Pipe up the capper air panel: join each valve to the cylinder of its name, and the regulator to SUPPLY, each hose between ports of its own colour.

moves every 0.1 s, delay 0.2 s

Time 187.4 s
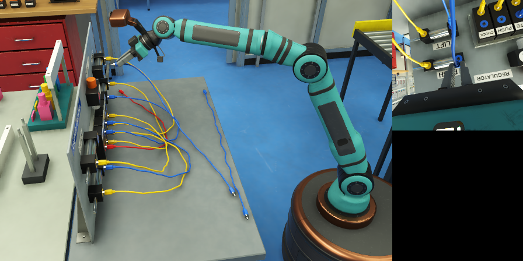C538 R422675579419557487516500401014

hold
hold
hold
hold
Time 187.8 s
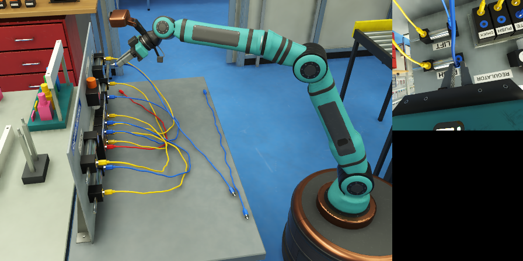C538 R422675579419557487515500401014

hold
R501499500
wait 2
R500500500
R497503499
R491510498
R485516497
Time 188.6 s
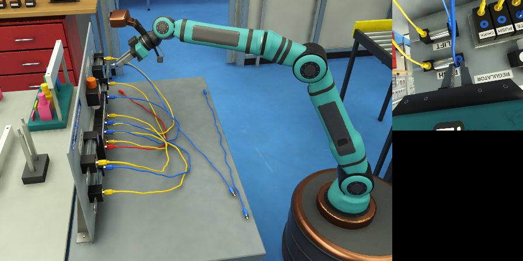C538 R422676579419557487515500401014

R482516497
R483511497
R487504498
R489501498
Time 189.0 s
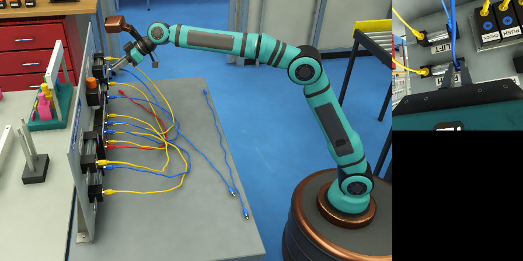C538 R416681578419557487516500401014

R490499498500500501500
R490499498500500502500
R488499498
R486499498499500503500
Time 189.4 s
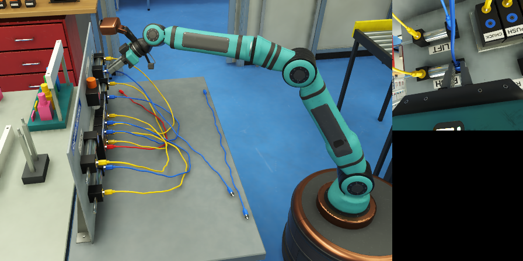C538 R413682578419558487516500401014

R486499498
R488499498
R489500498500501504500
hold
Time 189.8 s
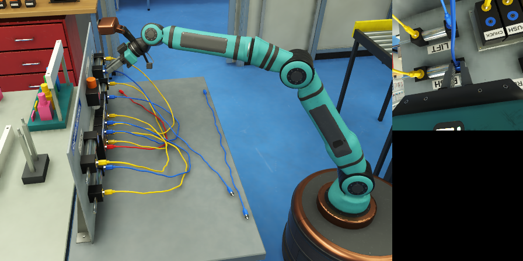C538 R411682578420558486516499401014

hold
hold
R496500500500500502500
R503499501500500501500
R504499501
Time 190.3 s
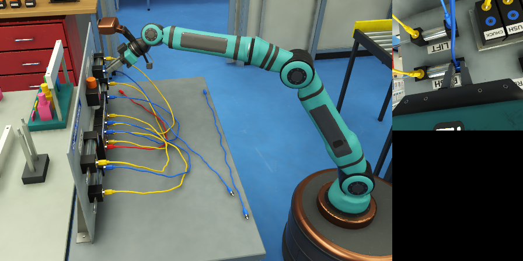C538 R411682578419558487516499401014

hold
hold
hold
R503498500501500500516
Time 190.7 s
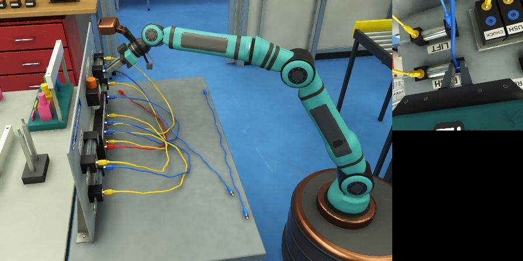C538 R411682578419557487516499401014

hold
R503498500
hold
hold
hold
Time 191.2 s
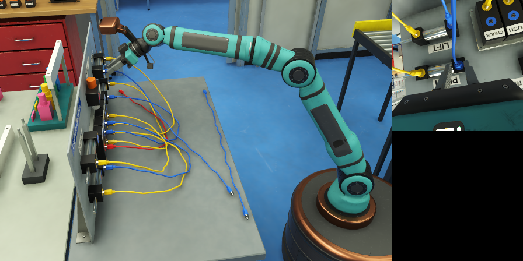C538 R412682578419557487516500401030

hold
R502498500
R504497500
R509495501
R516491501
R528486499500498500500
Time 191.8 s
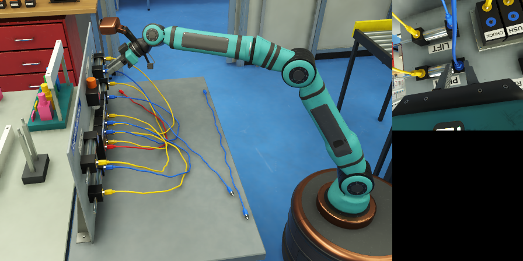C538 R412682578419557487516500401030

R539482496500496500500
R549483488500491500500
R554486480500486500500
R555493470500481500500
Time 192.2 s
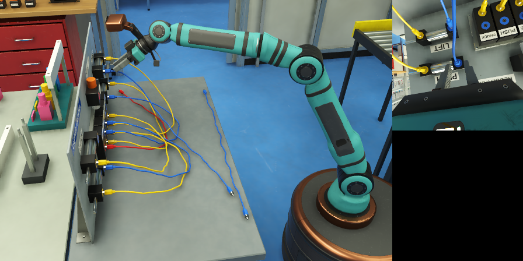C538 R420678578419557486518500402030

R554499464500478499500
R552504459500476499500
R550507457499476499500
R549510455499475499500
